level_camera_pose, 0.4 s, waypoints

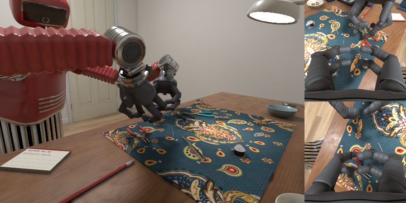R -17 178 483, 18 84 51, 92 4 -40, 0, tips 0 0 147, 18 11 108, -18 11 108, -18 -11 108. L 36 163 555, -15 57 -81, -99 -3 16, 18, tips 19 17 131, 18 -17 131, -18 -17 131, -18 16 131. Camera 222, 1 25 97, 100 -2 0
R496544371518584551592504460000t500500500i500500500m500500500r500500500 L509541389485557419401497516018t500500500i500500500m500500500r500500500

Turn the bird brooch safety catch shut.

Ri500501501m500500501 L509545388478551417403500526018
